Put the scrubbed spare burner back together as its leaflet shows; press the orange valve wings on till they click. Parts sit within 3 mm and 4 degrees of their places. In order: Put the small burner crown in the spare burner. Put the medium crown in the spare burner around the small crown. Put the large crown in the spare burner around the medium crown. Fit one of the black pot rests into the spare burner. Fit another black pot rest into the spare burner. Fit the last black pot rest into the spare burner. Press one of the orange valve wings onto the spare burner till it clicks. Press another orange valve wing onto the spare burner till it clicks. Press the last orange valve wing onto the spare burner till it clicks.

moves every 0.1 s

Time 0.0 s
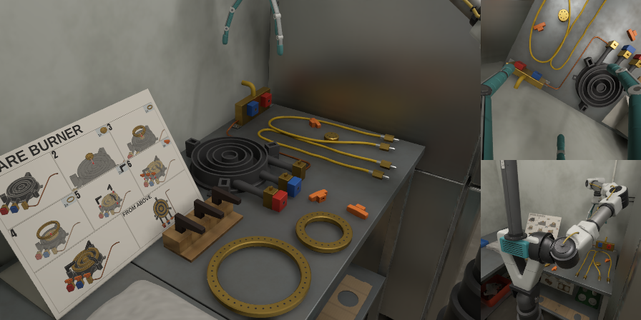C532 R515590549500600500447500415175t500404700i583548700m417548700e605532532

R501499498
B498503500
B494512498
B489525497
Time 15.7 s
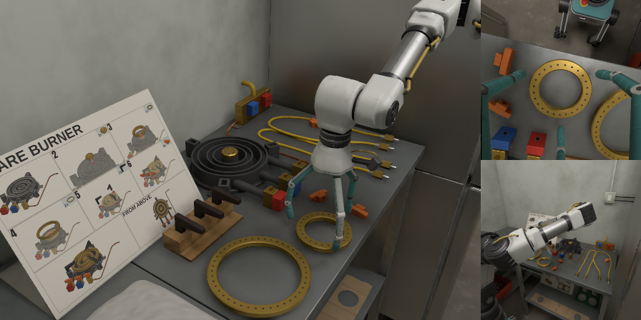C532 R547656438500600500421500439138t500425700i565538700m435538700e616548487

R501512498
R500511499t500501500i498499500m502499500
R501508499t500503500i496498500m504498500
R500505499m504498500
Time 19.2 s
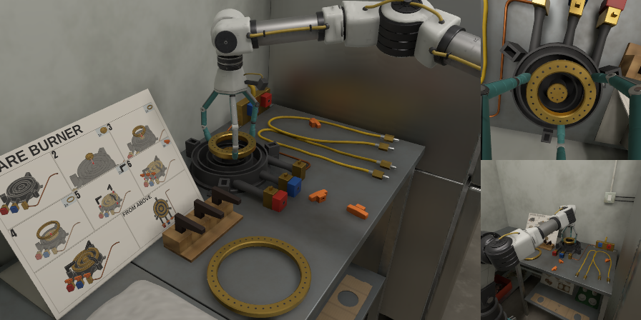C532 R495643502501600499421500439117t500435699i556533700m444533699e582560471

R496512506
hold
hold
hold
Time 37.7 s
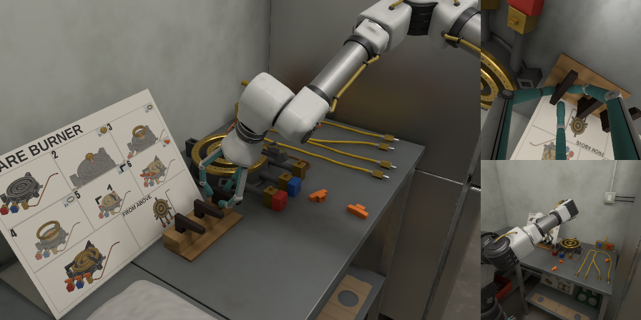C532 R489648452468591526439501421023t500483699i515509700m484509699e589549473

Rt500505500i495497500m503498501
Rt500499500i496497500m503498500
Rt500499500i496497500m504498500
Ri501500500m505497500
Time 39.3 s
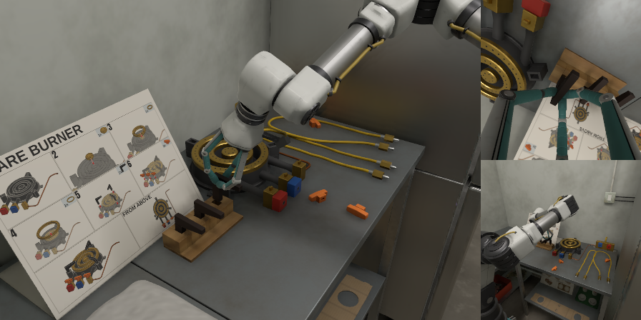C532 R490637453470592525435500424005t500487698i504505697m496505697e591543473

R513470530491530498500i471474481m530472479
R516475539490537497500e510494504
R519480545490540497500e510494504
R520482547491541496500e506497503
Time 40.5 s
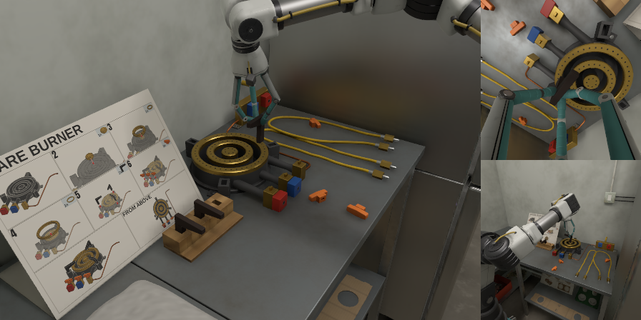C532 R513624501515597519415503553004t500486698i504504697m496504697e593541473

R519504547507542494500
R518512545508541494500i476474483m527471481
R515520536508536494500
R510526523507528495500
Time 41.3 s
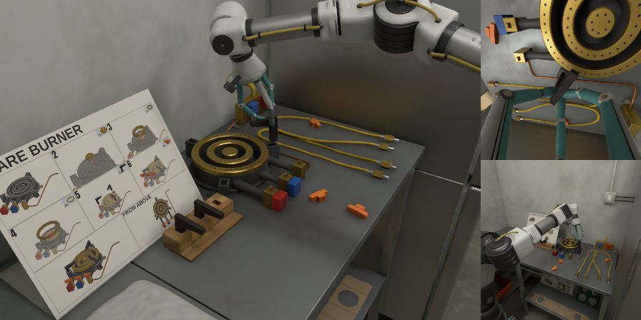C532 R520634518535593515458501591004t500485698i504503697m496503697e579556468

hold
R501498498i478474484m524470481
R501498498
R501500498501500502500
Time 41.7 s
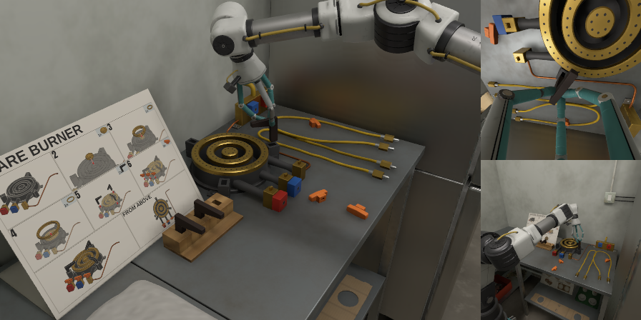C532 R520634518534593515458501591004t500485698i504503697m496503697e580556468

R501502499501499504500i465479478m534479478e506495505
R501502499
R501503498
R500503498t500533486i466478478m534478478
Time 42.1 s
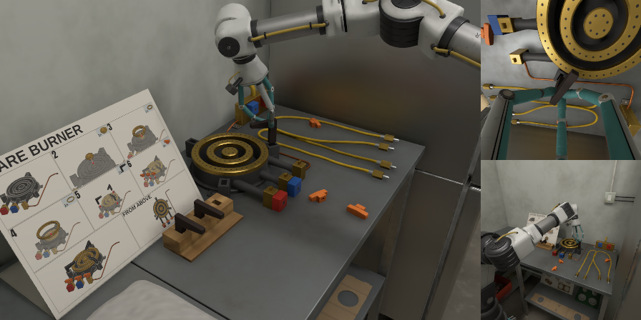C532 R520636518531594516458498591004t500486698i504504697m497504697e582553470

R501505498
R501506498
R501507498
Re499512502
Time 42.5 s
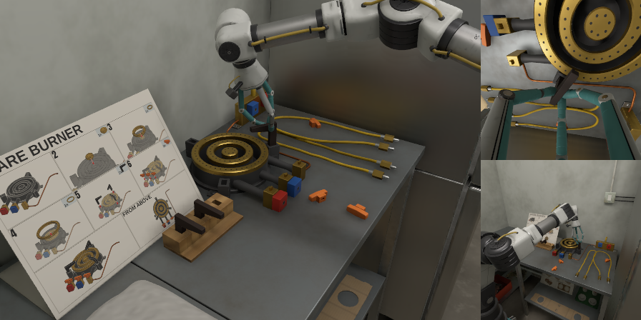C532 R520639518531594516458498591004t500486698i504504697m497504697e582554470

hold
hold
hold
hold
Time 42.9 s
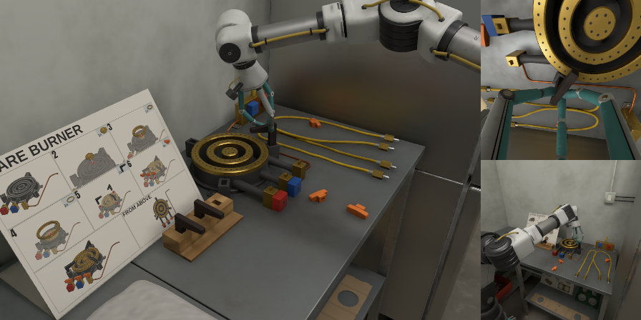C532 R520639518531594516458498591004t500486698i504504697m497504697e583556471

R501504498
R501509498
R501512498
R501511498t500526490i474483485m526483485
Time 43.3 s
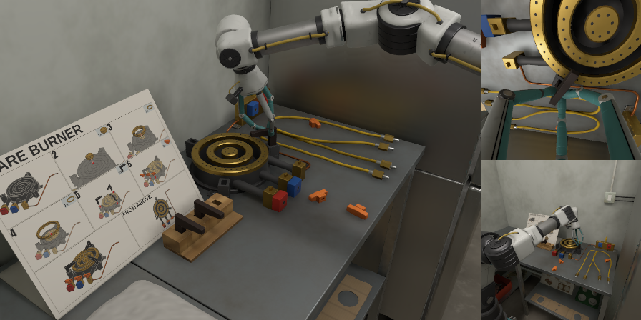C532 R520643518531594516458499591004t500486698i504504697m497504697e582558471

R501508498t500509497i491494496m509494496
R501505498t500499500i501500500m499500500
Rt500499500i501500500m499500500
R501500498t500499500i501500500m499500500
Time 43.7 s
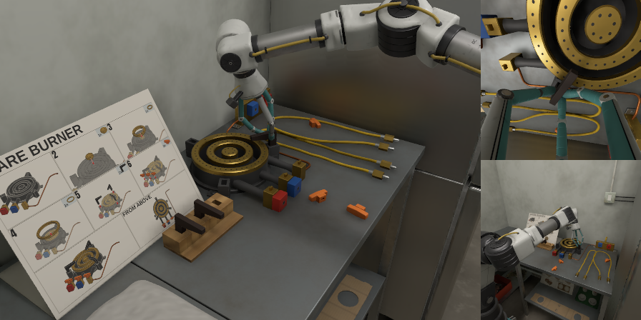C532 R520645518531594516458498591009t500483699i505505698m495506698e582559471

Rt500499500i501501500m499501500
Rt500495500i506503500m493503500
Rt500490501i514506501m486506501
Rt500493500
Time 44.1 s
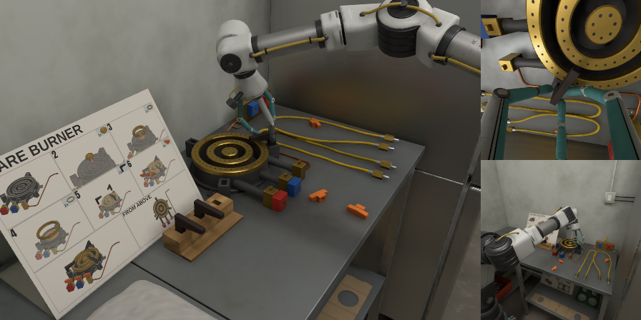C532 R520645518531594516458498591028t500475699i515510699m485510699e582559472

Rt500498500i507503501m493503501
R499493497t500503500
R495483496
R489472488501504502500i501500500
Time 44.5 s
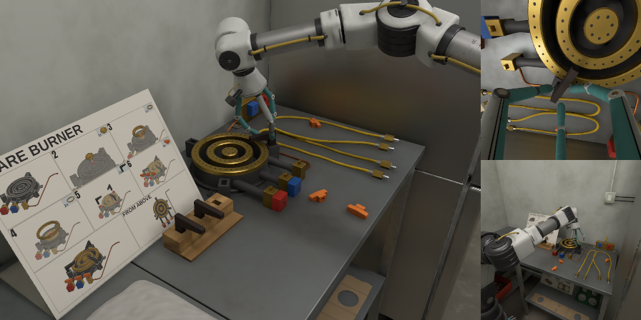C532 R519642517531594516458498591033t500477699i519512699m481512699e582559471

R482465476502509505500e492483487
R476465462503515508500e492478486
R471471448503519509500e491479485
R468480438502521510500e490484485
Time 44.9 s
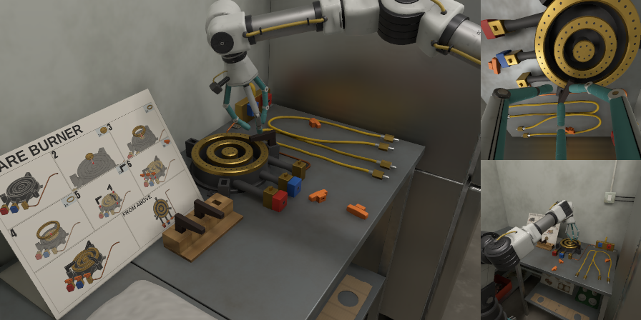C532 R512633507526595515471493596033t500477699i520512699m481512699e580551467

R467488434502523510500e490486483
R467493432501523510500e488488482
R468496430501523510500
R468499430500523510500
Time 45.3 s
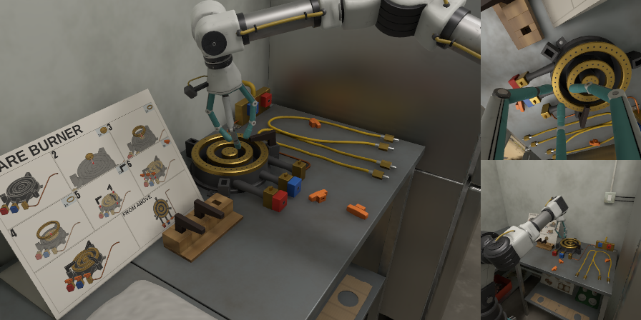C532 R498630482517598511502489599033t500477699i520512699m481512699e577546461

R468501431500523510500
R469502431499523510500e485495479
R469504430499524510500e482495475
R469506431499524509500e482497472
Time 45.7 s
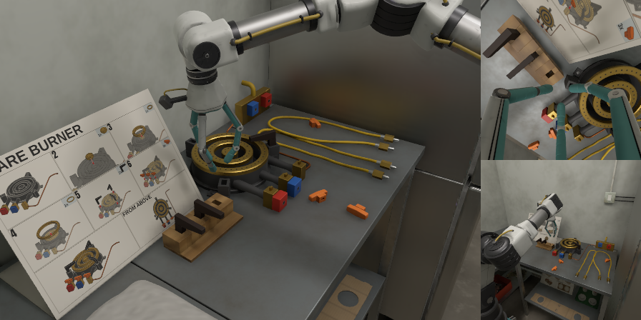C532 R486632459509599507530491595033t500477699i520512699m481512699e572543454

R469508430498524509500e480501472
R470510434497522508500e482505473
R473512439497521508500e481506474
R478515451497517506500
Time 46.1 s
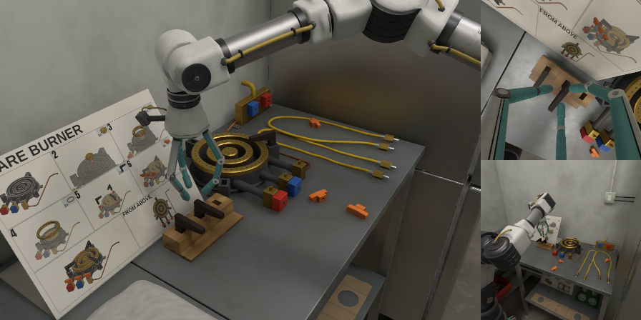C532 R476635437501600503553497585033t500477699i520512699m481512699e566543445

R486519466498513505500
R492518481499508503500
R497511491
hold
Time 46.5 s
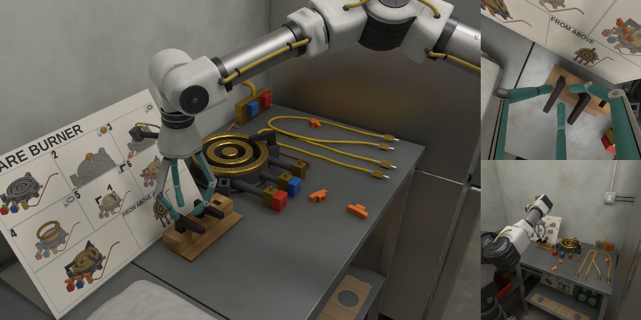C532 R472641431498600502561500579033t500477699i520512699m481512699e563545441

hold
hold
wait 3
R501499500
hold
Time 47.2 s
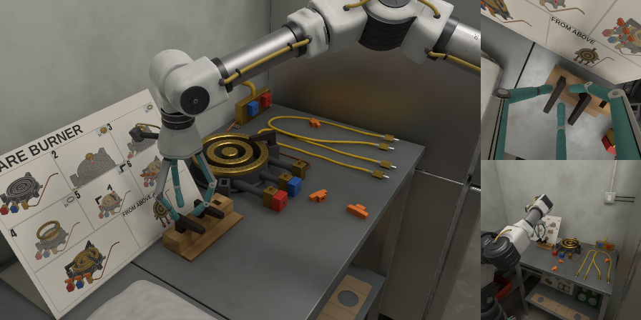C532 R472641431498600502561500579033t500477699i520512699m481512699e563545441

hold
hold
hold
R500506498
R501513498499500501500
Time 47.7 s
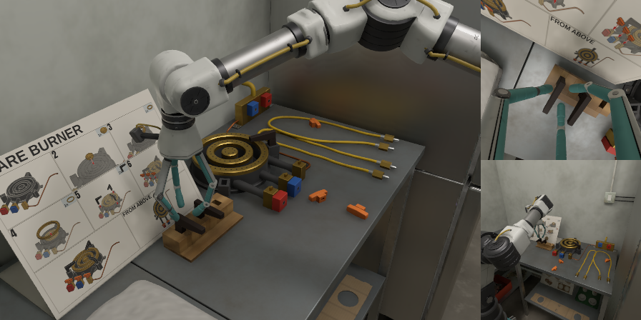C532 R472642431498600502561500579033t500477699i520512699m481512699e563546441

R501517498
R501514499t500502500i498499500m502498500
R500509499t500504500i497498500m504497500
Rt500504500i497498500
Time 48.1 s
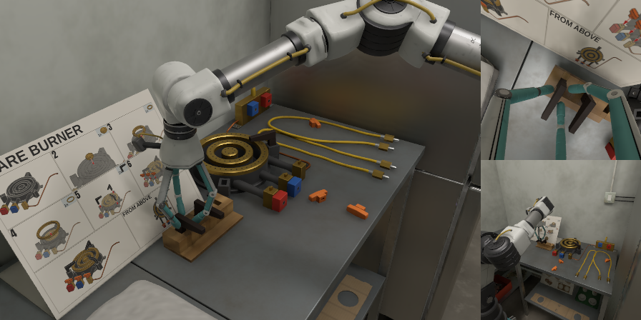C532 R472647431497600501561501579029t500479699i518511699m482510699e563548443

R500502498t500504500i497498500m504498500
Rt500504500i497498500m504498500
Rt500504500i497498500m504498500
R501499499t500504500i497498500m504498500
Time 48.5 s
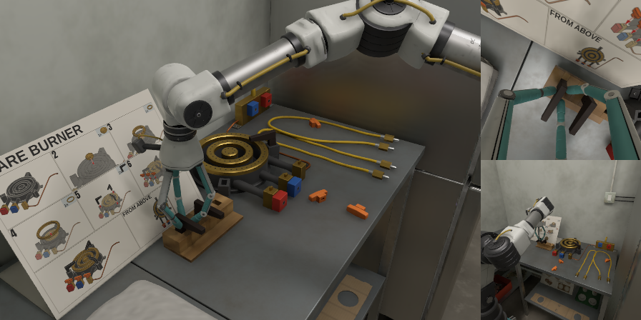C532 R472647431497600501561501579018t500484699i514508699m488508699e563549443

Rt500499500i497498500m504497500
Rt500499500i496498500m500499500
Ri496498500m499500500
Ri496498500
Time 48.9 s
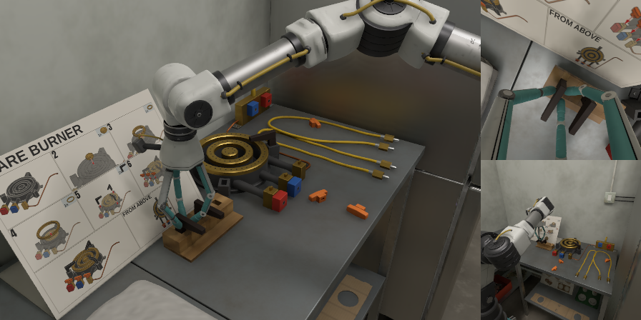C532 R472647431497600501561501579016t500483700i510507699m489507700e563549443

Ri496497500
Rt500507498i493495497m509494497
Rt500520492i479487489m525485488
Rt500532486i466479479m536478479
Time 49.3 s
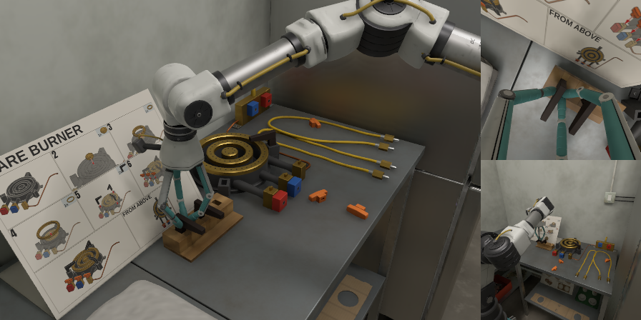C532 R472648431497600501561501579006t500485698i504505697m496505697e563549443

R501493498t500534484i467477479m532478480
R501482498t500533485e501492496
R501472498500499500500i469475480m530476481
R502466498500498500500t500531487
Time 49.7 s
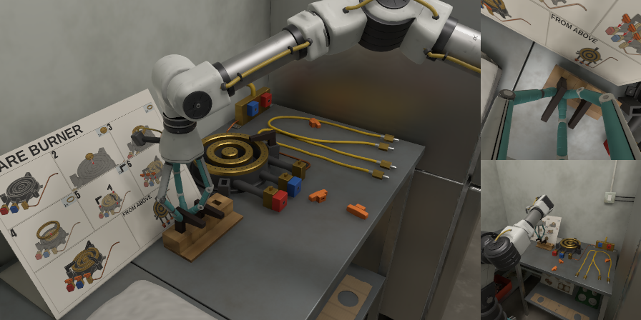C532 R472642431497600501561501580005t500487698i504505697m496505697e563546442

R502463499501491499500
R503462503501480499500
R506462508501469499500i470474480m529475481
R509464516501461499500e509493512
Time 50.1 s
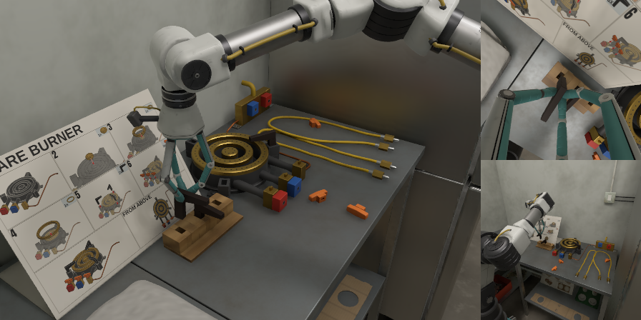C532 R474630433498600501540500592004t500486698i504505697m496505697e565542443

R511467523501458499500e511494515
R512471528501457498500t500532486i471473480m529475481e512498516
R514478532501456498500e511503520
R514484536501456498500e512506521
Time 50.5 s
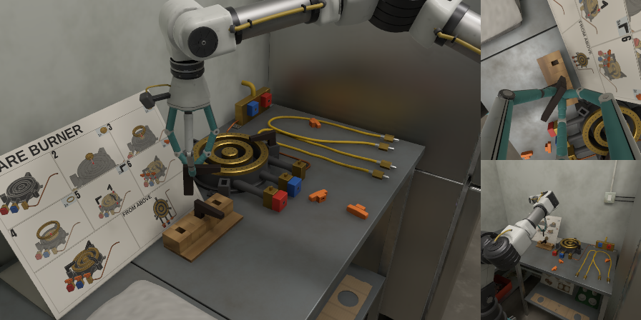C532 R478621443499600501490499600004t500486698i504505697m496505697e570540449

R515489538500456498500i471473480m527474482e513508522
R516494538500456498500e513510522
R515498538500456499500e513512523
R515503538500457499500i472473481e512514522
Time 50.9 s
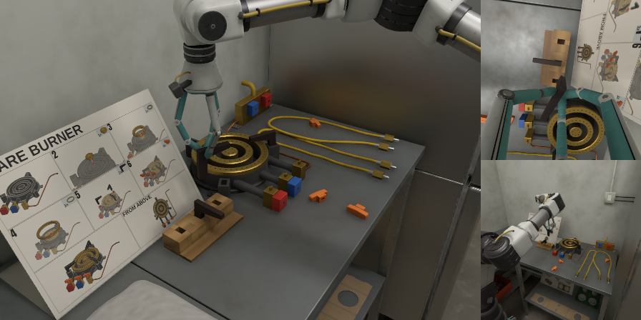C532 R483620456499600501443499582004t500486698i504504697m496504697e575542457

R515508538501457498500i466479479m534478479e511517520
R515513536501457498500e508517518
R514517534500456498500e507520517
R513521531500456498500e507521516
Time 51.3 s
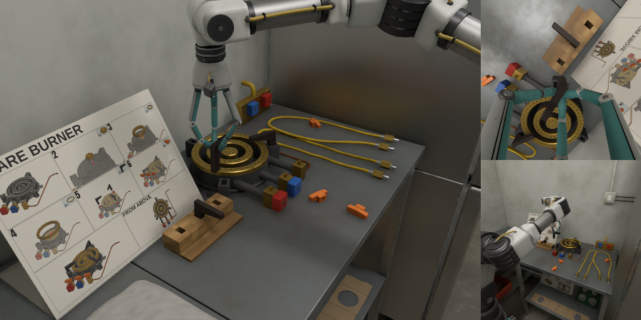C532 R488625469501600501410500544004t500486698i503505697m496505697e579547464

R510524525500461499500e505520513
R507526517500469499500
R504521508500480499500
R502512502500489499500
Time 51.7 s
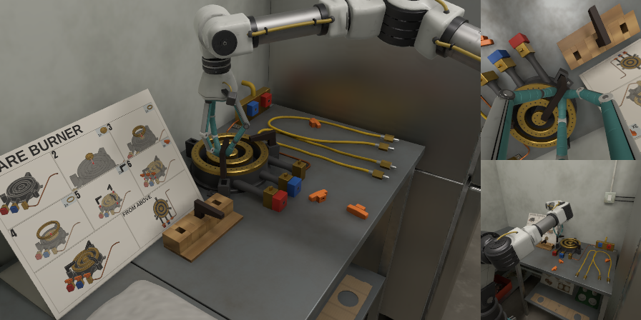C532 R490634475502600501401502512004t500486698i503505697m496505697e581553468

hold
R501499498
hold
hold
R501501498502500502500
